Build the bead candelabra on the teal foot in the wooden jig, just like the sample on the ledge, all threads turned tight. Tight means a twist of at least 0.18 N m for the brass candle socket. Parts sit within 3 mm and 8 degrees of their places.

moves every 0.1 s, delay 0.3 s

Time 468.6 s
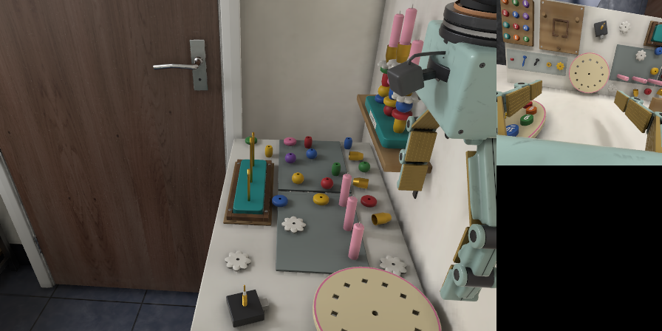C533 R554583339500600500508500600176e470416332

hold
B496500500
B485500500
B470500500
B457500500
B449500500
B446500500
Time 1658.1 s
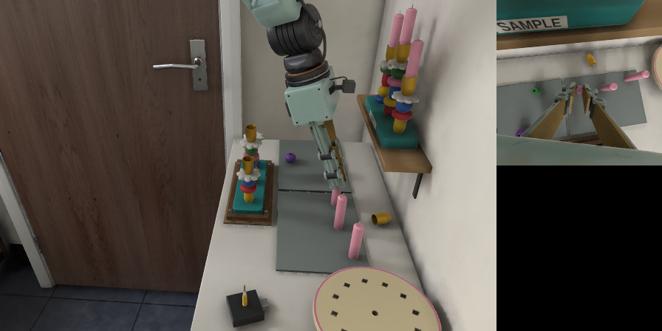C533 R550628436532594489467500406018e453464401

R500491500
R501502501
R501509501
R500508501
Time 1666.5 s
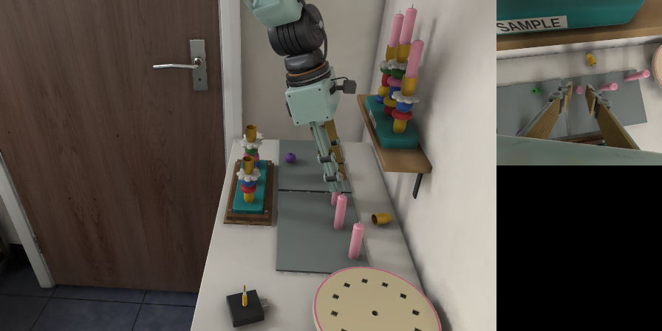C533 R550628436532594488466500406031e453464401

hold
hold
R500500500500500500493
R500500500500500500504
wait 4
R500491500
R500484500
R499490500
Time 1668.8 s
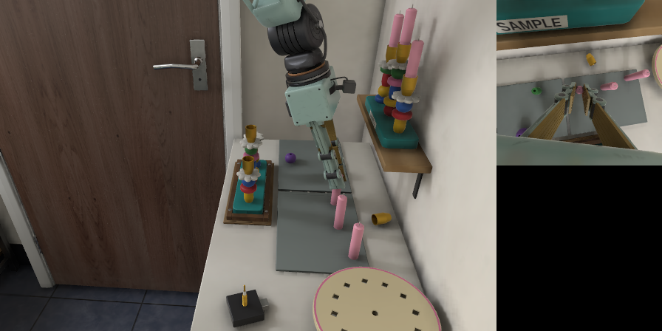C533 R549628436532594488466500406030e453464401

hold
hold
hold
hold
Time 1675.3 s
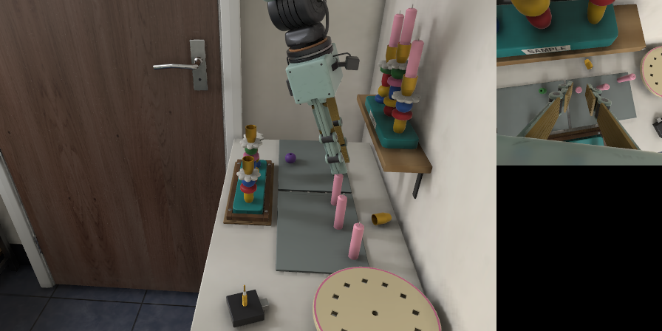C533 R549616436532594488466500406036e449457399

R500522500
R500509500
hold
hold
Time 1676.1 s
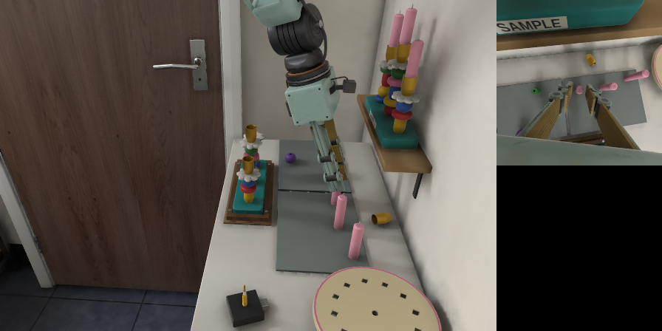C533 R550628436532594489467500406034e453464401

hold
hold
R500491500500500500493
R500484500500500500504
R499490500
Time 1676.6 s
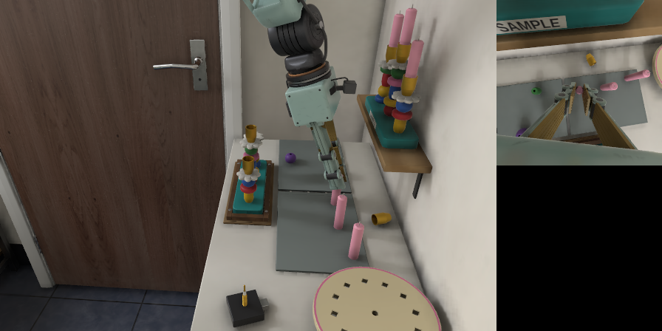C533 R550628436532594489467500406019e453464401

R500504500
R501512500499500500500
R500510500
hold
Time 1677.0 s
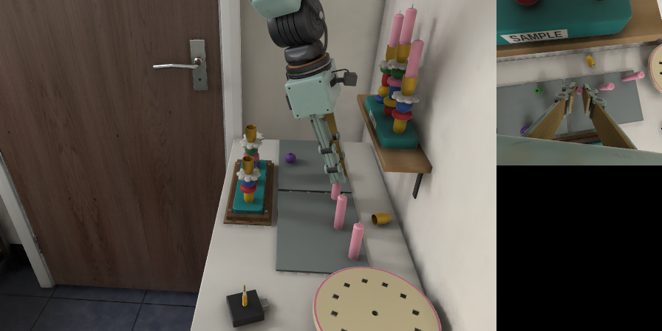C533 R549625436532594489466500406018e452462400

R500502500
hold
hold
R500500500500500500511
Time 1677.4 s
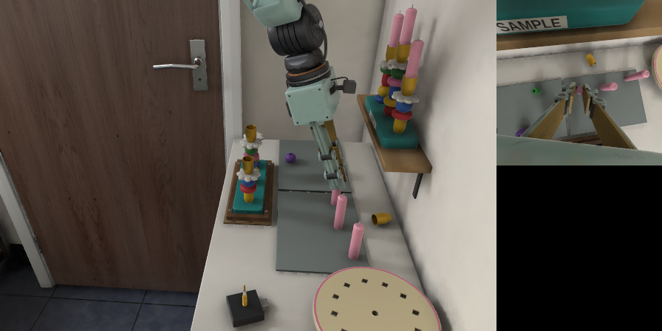C533 R550628436532594488467500406018e453464401

hold
hold
hold
hold
hold
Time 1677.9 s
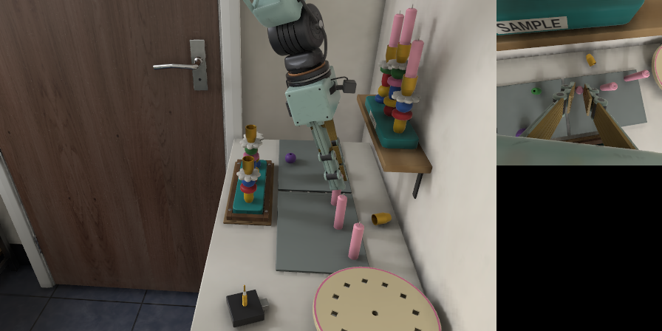C533 R550628436532594488467500406030e453464401

R500483500
R499468500500500500506
R499466500
R500481500
R500494500
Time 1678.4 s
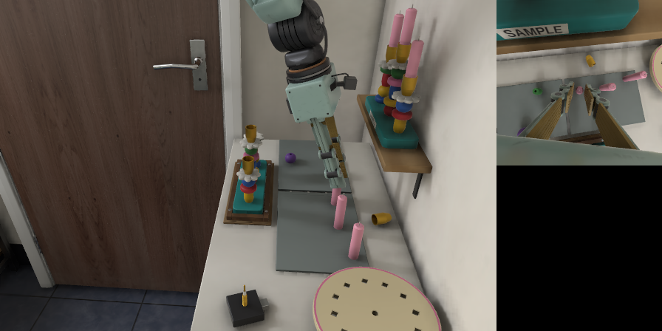C533 R549621436532594489467500406030e451460400

R500497500
hold
hold
hold
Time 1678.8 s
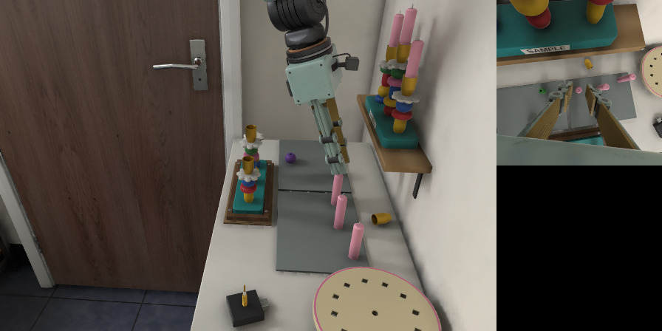C533 R549616436532594489467500406036e449456399

hold
R500515500
R500530500
R501533500
R500522500
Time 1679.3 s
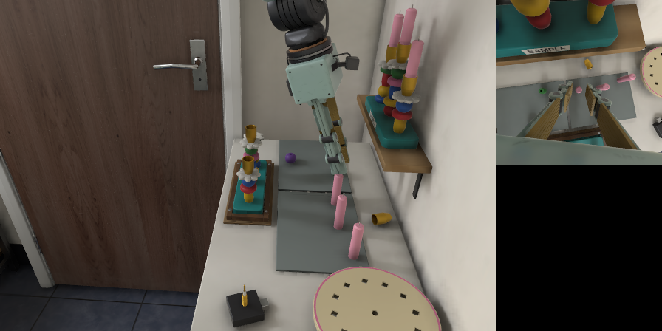C533 R549617436532594488467500406036e450458399

R500509500
hold
hold
R500500500500500500478
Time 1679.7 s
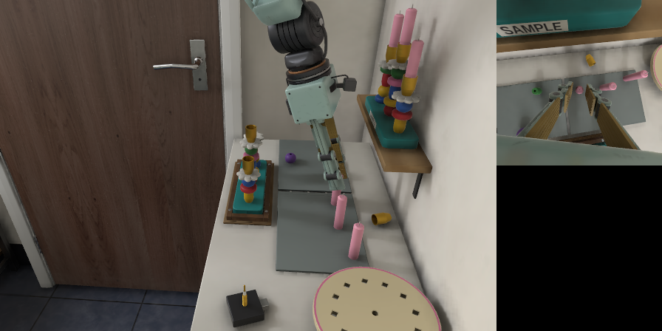C533 R550628436532594488467500406036e453464401

hold
hold
hold
hold
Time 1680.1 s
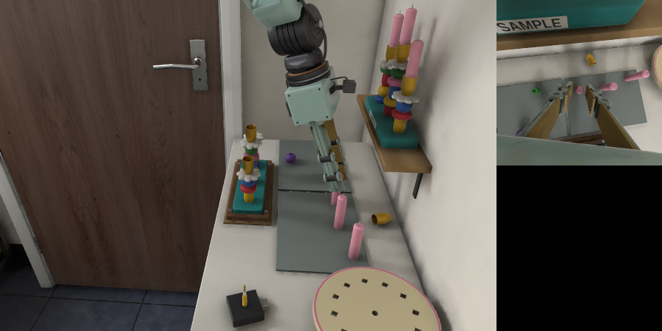C533 R550628436532594488467500406031e453464401

hold
R500500500500500500493
R500500500500500500504
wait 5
R500491500
R500484500
R499490500
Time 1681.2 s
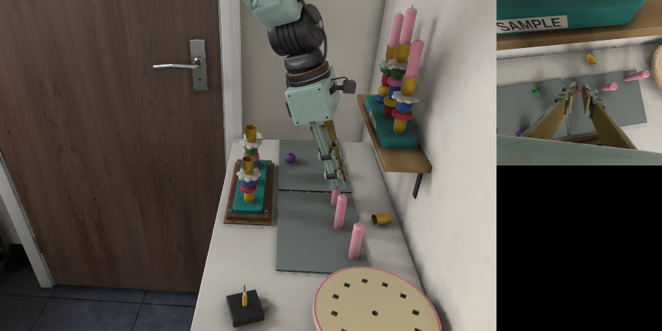C533 R550628436532594488467500406018e453464401

R500504501
R501512501
R500510500
R500506500
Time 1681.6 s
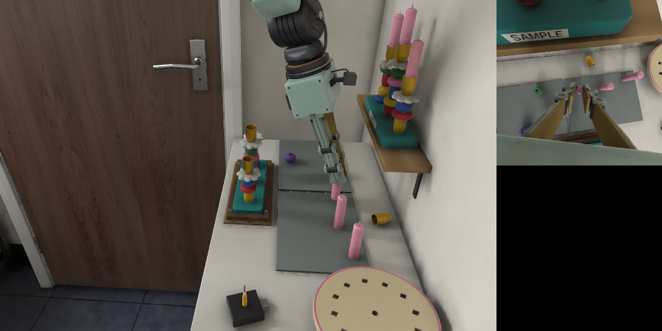C533 R550626436532594488467499406018e452462401

hold
hold
hold
R500501500500500500511
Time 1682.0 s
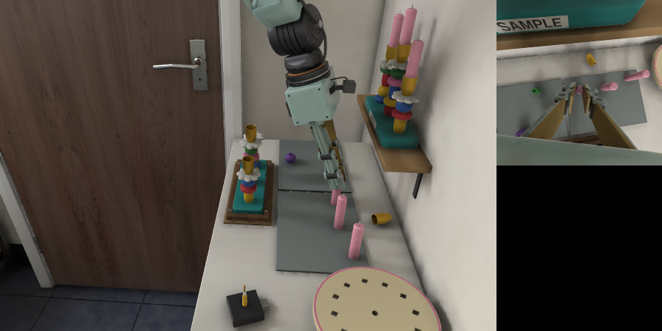C533 R550628436532594488467500406018e453464401

hold
hold
hold
hold
hold
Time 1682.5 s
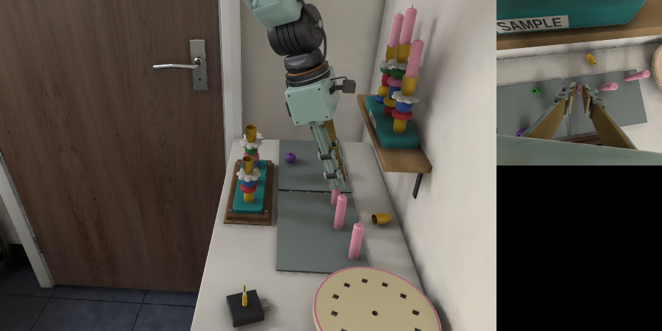C533 R550628436532594488467500406030e453464402

R500483499
R500467499500500500506
R499466500
R500481501
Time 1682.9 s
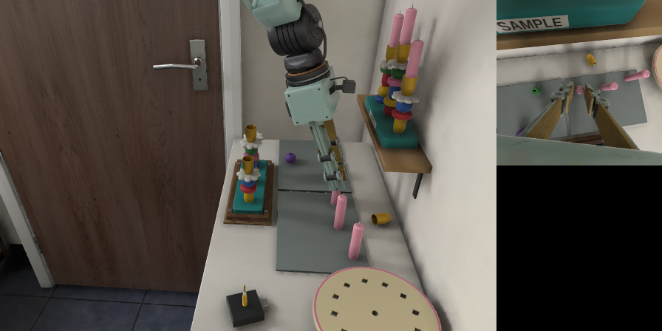C533 R550626436532594488467500406030e452463401

R500494500500500501500
hold
R500499500
hold
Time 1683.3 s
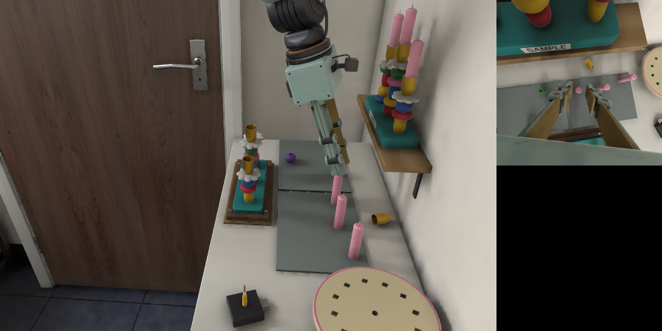C533 R549616436532594489467500406036e449457399

hold
hold
hold
R500516500
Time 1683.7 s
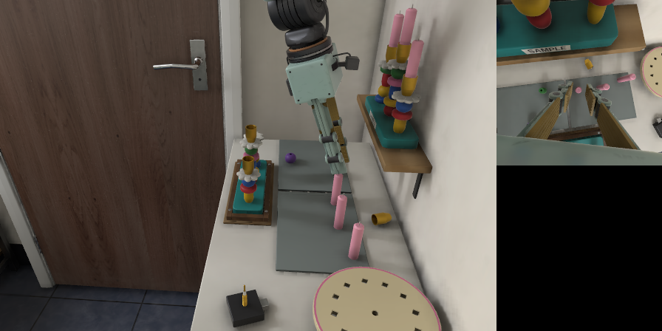C533 R549616436532594489467500406036e449456399

R501530500
R501533500
R500522500
R499510500
hold
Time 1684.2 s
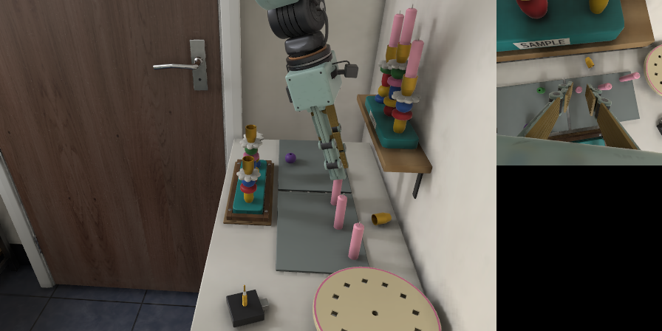C533 R550625436531594488467499406036e452462401

hold
R500500500500500500478
hold
R500500500
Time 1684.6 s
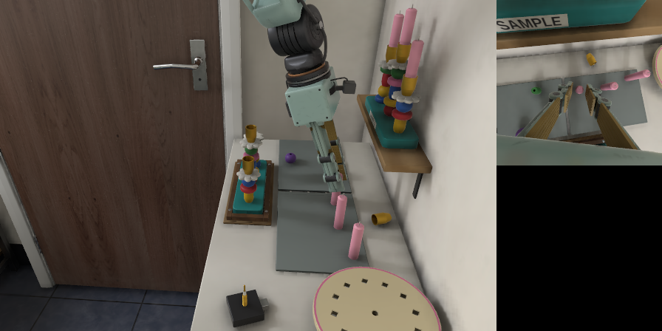C533 R549628436532594489467500406036e453464401

hold
hold
hold
R500500500500500500493
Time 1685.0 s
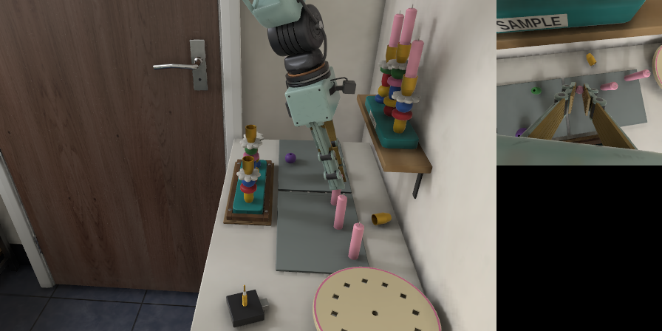C533 R549628436532594489467500406018e453464401

R500500500500500500504
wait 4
R500491500
R500484500
R500490500
R501504500
R501512500
